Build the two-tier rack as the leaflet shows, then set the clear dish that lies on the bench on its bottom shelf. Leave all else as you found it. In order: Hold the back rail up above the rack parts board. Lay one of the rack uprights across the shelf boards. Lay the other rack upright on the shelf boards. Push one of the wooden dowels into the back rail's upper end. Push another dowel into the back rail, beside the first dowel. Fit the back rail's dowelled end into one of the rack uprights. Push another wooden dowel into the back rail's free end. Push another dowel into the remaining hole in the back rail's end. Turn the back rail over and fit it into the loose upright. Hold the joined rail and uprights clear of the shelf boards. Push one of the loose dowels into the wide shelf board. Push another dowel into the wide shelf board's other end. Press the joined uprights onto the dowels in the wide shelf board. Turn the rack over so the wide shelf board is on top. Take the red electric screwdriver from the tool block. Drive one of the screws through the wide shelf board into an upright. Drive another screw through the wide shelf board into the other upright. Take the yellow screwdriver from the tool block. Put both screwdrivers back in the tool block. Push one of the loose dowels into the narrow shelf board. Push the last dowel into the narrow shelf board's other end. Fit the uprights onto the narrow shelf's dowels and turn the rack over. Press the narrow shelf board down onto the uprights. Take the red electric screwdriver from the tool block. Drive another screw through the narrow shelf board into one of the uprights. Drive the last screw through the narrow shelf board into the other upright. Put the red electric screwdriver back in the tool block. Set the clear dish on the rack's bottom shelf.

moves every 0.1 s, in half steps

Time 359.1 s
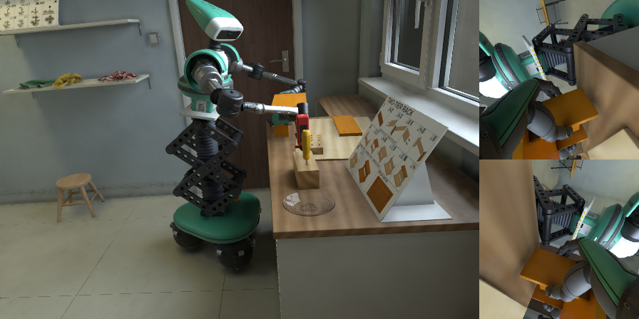C520 R543610670514544589401499516064t516507624i523585625m506586624r490543556l478541551e487564600 L554610737485544411599501484063t516493625i523414626m506414625r490457556l478458551e523565823

R499508498e501502502 L498508501
R499508498e503502500 L498508501
R499506498 L498506501
R499502498 L498502501
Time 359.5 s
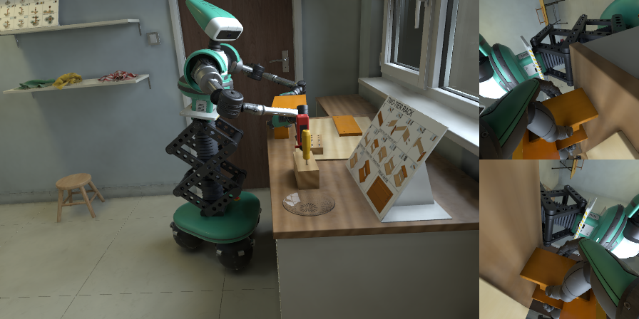C520 R543613670514544589401499516064t515507624i523585625m507586624r490543556l478541551e487565600 L554612737485544411599501484063t516493625i523414626m506414625r490457556l478458551e523565822

R497504500 L498502501
R497506500 L498504501
R499506498 L498504501
R499508498 L500504500t499457490i499520497m500522496
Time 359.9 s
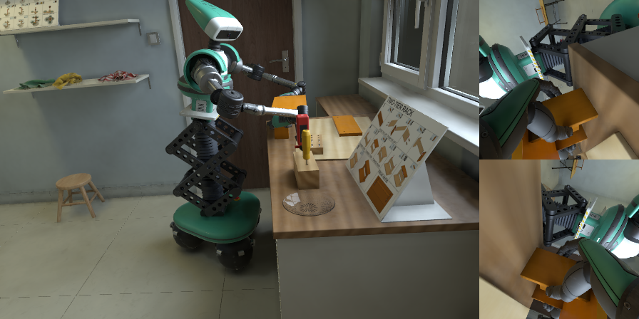C520 R543613670514544589401499516064t515507624i523585625m506586624r490543556l478541551e487565601 L554613737485544411599501484063t515493624i523415625m506415625r490457556l478458551e523566822

L500504500t500456490i500521498
Lt500455489
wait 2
L498504501t501453488i499523497m500524495
R497508500500500500500t501533495i500483499m500484498 L498506501502500499500t500463493i499517498m500518497
